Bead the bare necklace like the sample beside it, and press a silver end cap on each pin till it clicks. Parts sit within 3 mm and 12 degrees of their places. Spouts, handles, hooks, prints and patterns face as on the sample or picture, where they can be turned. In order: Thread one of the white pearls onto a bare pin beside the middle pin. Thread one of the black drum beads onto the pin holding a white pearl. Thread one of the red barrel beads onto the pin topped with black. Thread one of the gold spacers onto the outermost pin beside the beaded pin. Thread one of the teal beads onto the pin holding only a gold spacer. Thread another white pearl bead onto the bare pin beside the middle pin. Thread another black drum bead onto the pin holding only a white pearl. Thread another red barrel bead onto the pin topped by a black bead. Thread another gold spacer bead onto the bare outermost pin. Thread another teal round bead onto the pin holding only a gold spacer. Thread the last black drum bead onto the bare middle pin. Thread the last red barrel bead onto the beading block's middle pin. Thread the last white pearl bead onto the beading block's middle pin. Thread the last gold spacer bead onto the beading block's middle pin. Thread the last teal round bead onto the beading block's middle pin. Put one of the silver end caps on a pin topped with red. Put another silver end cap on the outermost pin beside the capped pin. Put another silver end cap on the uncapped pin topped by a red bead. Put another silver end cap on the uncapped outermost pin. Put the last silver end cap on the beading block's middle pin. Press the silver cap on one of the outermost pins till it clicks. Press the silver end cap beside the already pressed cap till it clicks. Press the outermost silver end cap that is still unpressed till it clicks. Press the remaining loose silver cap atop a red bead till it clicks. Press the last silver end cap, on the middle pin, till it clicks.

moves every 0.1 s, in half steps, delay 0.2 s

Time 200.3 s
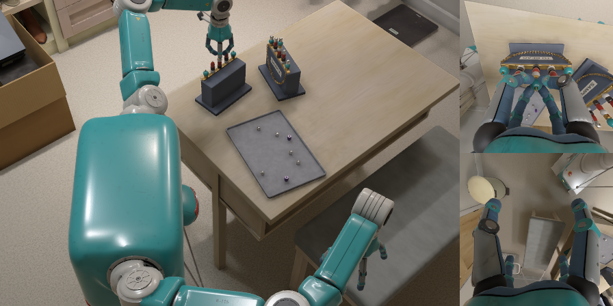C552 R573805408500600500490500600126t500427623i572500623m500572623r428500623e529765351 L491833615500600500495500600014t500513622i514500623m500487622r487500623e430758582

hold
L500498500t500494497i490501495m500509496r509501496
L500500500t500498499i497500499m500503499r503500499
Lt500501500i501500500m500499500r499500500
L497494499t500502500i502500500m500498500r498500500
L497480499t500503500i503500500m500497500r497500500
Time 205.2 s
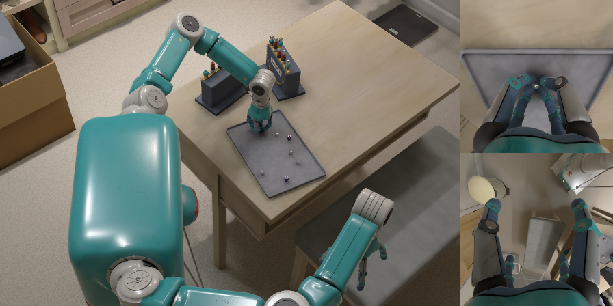C552 R573805408500600500490500600126t500427623i572500623m500572623r428500623e529765351 L526877569500600500532500595011t500512624i512500624m500488624r488500624e465787585

Li486500492
Lt500492496
L498494501
L498482501
L498466501
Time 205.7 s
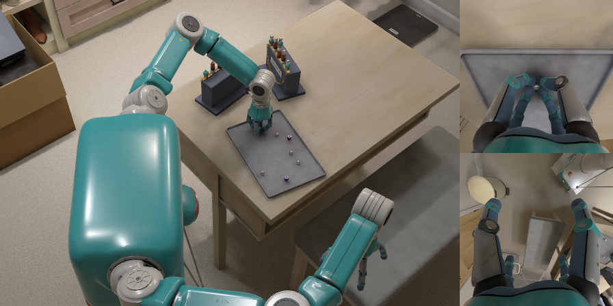C552 R573805408500600500490500600126t500427623i572500623m500572623r428500623e529765351 L526877569500600500532500595008t500510623i511500623m500489623r489500623e465787585

L498444505500496500500
L498424514500490500500
L496412535500488500500
L492410554500488500500
L488414569500488500500
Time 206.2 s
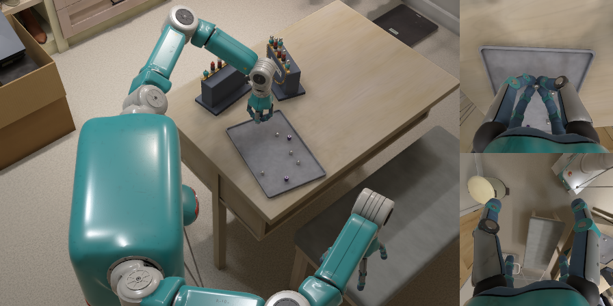C552 R573805408500600500491500600126t500427623i572500623m500572623r428500623e529765351 L525862573500600500526500597008t500510623i511500623m500489623r489500623e460779586

L482422579500488500500
L475428583500490500500
L466434584500490500500
L460438585500488500500
L451444585500488500500
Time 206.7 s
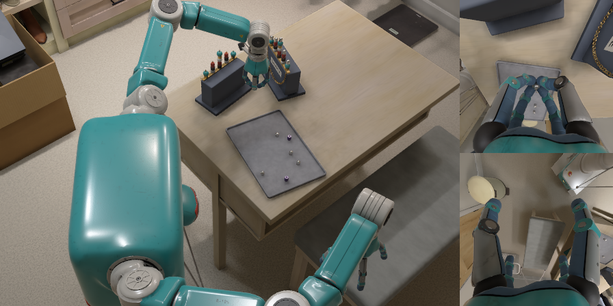C552 R573805408500600500490500600126t500427623i572500623m500572623r428500623e529765351 L521843591500600500517500599008t500510623i511500623m500489623r489500623e452771586

L443448582500488500500
L437452578500488500500
L436462565500490500500
L440472555500490500500
L452484538500488500500
